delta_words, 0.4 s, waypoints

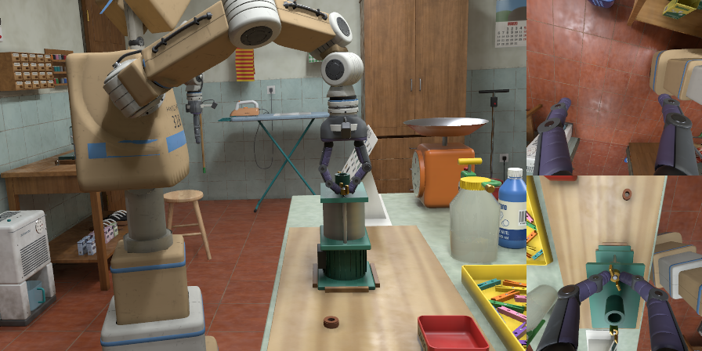R 155 236 1053, 0 100 0, -99 0 13, 11, tips 0 -13 145, 0 14 146. L -270 239 2062, 0 100 0, 15 0 -99, 126, tips 0 75 146, 0 -74 147. Base. Camera 470, -1 19 98, 100 5 0

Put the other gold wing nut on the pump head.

R up 2 away 1 tipaway 0 close 1t500499500i500501500 L right 0 B500500500
